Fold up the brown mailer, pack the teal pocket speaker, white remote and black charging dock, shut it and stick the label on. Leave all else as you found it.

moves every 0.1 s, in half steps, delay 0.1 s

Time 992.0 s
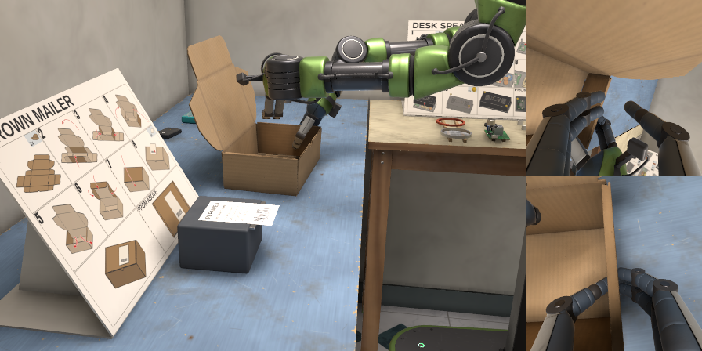C521 R519605580455589513527499596003t500490641i512511645m488511645e634542600 L504581581489564576492423563027t500523645i512479647m488479647e590539498

L510524566
L508528545
L507532522
R500504500 L503532506502500501500
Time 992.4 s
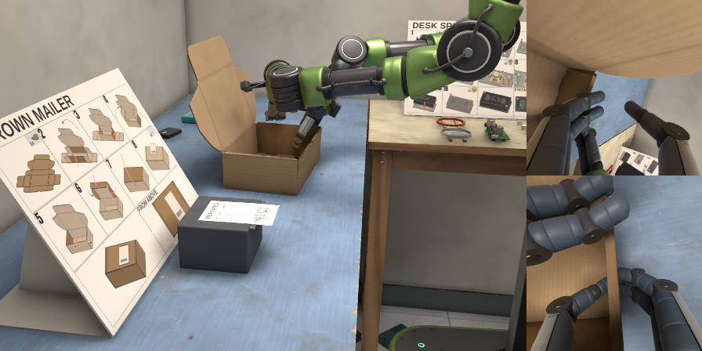C521 R519605580455589513527499596003t500490641i512511645m488511645e634542600 L505586588489562578491422561027t500523645i512479647m488479647e588538501

R500508500 L501530498
R500512500 L500526496
R501516498 L500526496i500499500
R501518498 L499526497i500496501m500493502
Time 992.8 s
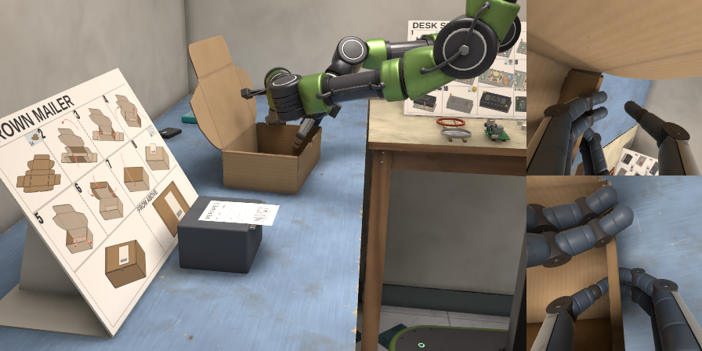C521 R519606580455588513527500596003t500491641i512511645m488511645e633542600 L505588588489561578492421561020t500523645i512484645m488486644e586537501

R501520498 L498526499m500490503
R501522498 L498524499i500491502m500487504
Rt500516492i500482492m500482492 Li500489503m500484505
Li500487503m500481505
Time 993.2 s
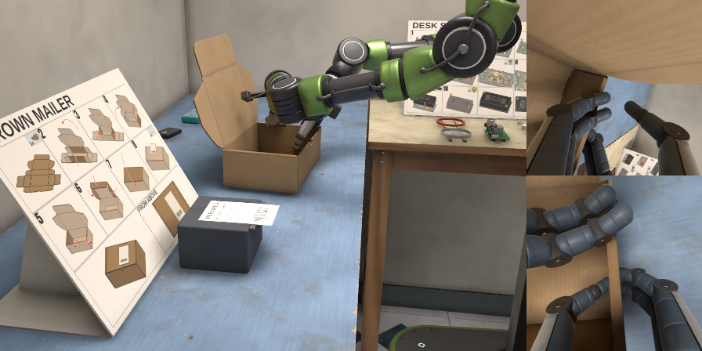C521 R519606580454588513528500596003t500491641i512511645m488511645e633542600 L505589587489562578491421561017t500523645i512486644m488490643e585537501

L499520502i500486504m500479506
Li500484504m500476506
Li500483504m500475506
Li500482504m500473505
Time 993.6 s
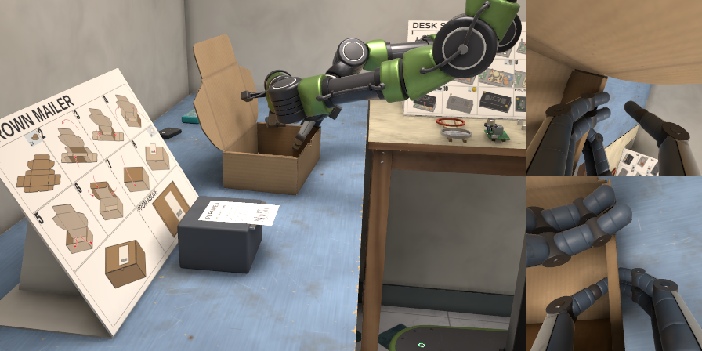C521 R519606580454588513528500596003t500491641i512511645m488511645e633542600 L505589587489562578492421561019t500523645i512485645m488488645e585537501

Li500481504m500472505
Li500481504m500471504
Li500480504m500470504
Li500480504m500469504
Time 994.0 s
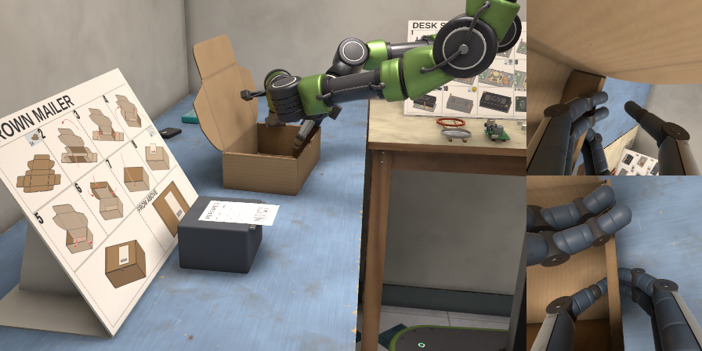C521 R519606580454588513528500596003t500490641i512511645m488511645e633542600 L504588587489562578492421561022t500523645i512483645m488485645e585537501

Li500480504m500468504
L502520501i500479504m500468504
L501512503m500467504
Rt500509496i500491496m500491496 L501496503i500479504m500467503
Rt500501500i500500501m500499500 L502476501m500468502
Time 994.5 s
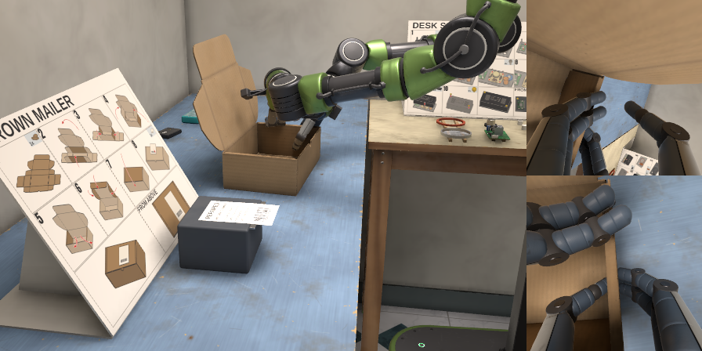C521 R519606580454588513528500596003t500490641i512511644m488511645e633542600 L504587588488562578491421561029t500523645i512476647m488478648e586538501

Rt500499500i500501500m500501500 L506468485496502503500t500496500i500500501m500499501
Rt500498500i500503500m500503500 L513472455487502507500i500508499m500507499
Rt500497500i500503500m500503500 L518474428482504513500t500496501i500511498m500510498
Rt500493501i500507500m500508500 L522480412476504515500t500496500i500510498m500511498
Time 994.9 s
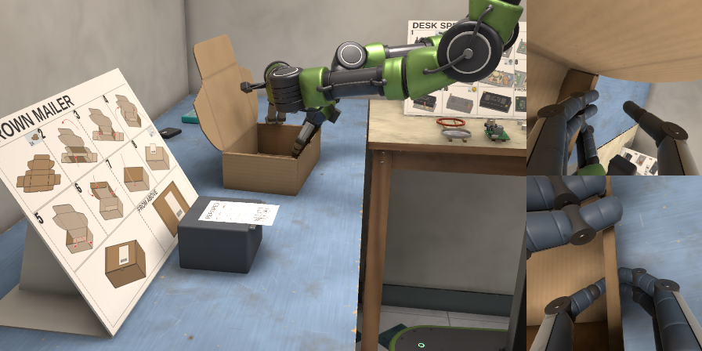C521 R519609580456589513527500596008t500488641i512513645m488513645e633542600 L505583585488564576493424564027t500519645i512476648m488475648e592540498

R504488500t500489503i500508501m500508501 L524484408475504516500t500495500i500508499m500508499
R502476501t500492503m500507501 L521486409473504517500t500494500
R501454503i500504501m500504501 L519488408473504517500t500495500i500505500m500506500
R501432503t500498502 L518488410474506515500t500495500i500505500m500506500
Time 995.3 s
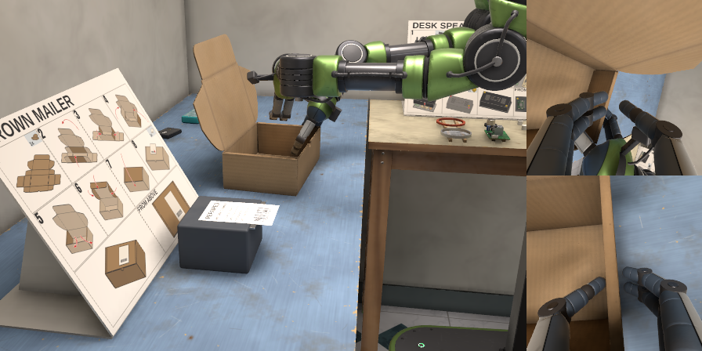C521 R519605580455589513527500596027t500478644i512521646m488522646e634542600 L508580568482574565503434575011t500513646i512485647m488484647e600541493

R502414501t500499501 L515492424477504513500t500495500i500505500m500506500
R502406501 L512494452t500495500i500505500m500506500
R501414514498506499500t500491500i500510500m500509500 L510490469487500507500t500495500i500505500m500506500
R499430540495518497500t500482500i500518500m500518500 L510482469483500507500i500506500m500506500
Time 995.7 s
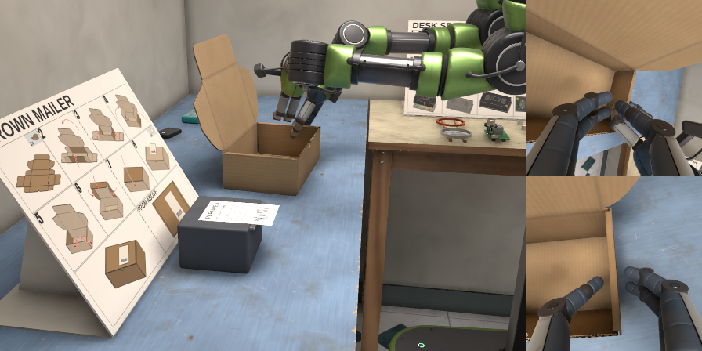C521 R519591581455589513528500596032t500475646i512524646m488524646e635542600 L510579558478579557508443582000t500507646i512491647m488491647e605542491

R496454568491530495500t500476500i500524500m500524500 L514480457475498509500t500499499i500501499m500502499
R495478590489540494500 L519490442467498512500t500492496i500506497m500507497
R493494603488544493500 L522500433462498512500t500483491i500513494m500514493
R495504608487546495500m500504500 L523510426461498513500t500475485i500520490m500520489
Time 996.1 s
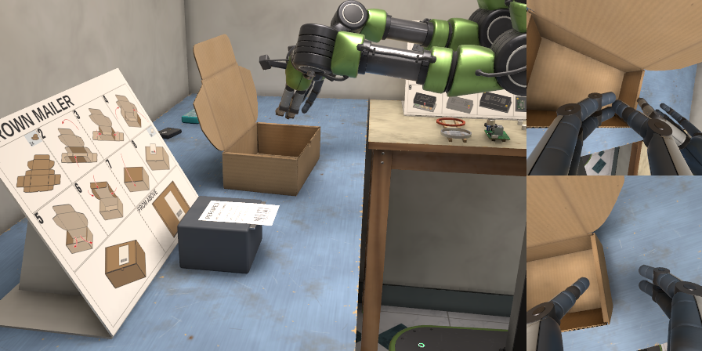C521 R519586591460590515543504590076t500453646i512546647m488546646e635542599 L512577551474585546510455589000t500503644i512494646m488495646e610542490

R494506610487546495500 L524512425460498515500t500482489i500515493m500516492
R494508610489544494500 L525514423460496515500t500489494i500509496m500510495
R494508610489544494500 L525512423460496515500t500497498i500503499m500504498
R493506612489544494500 L524512425460496515500t500503501i500498501m500499501
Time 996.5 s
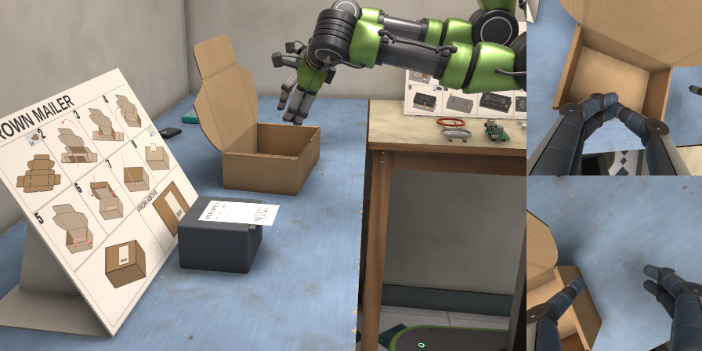C521 R518587609467593517564509576079t500451646i512548646m488548647e632542598 L515579538466590527511476596000t500500643i512496645m488497645e617542489

R493506612488546493500 L522512433464498512500m500499500
R494506610488546493500 L519512442469498511500t500501500
R492506609488546493500 L513508459478498507500
R493508612489546494500
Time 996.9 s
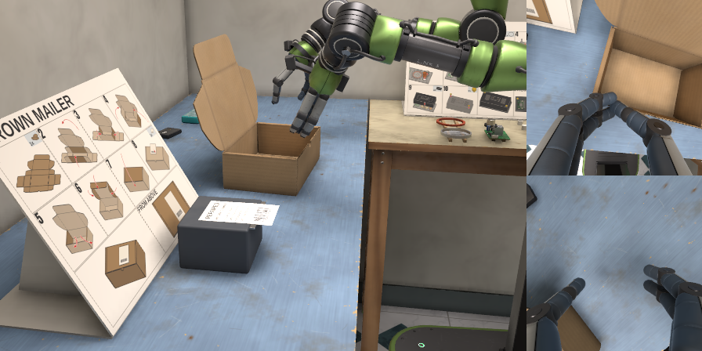C521 R516588630476596517583512554080t500451646i512548646m488548647e625543599 L518582526459591507511497599000t500503644i512495646m488495646e624542487

R493506612489544494500
R493506612489544494500 L504500497497500501500
R494506610488544493500
R494506610488546493500 L503498499
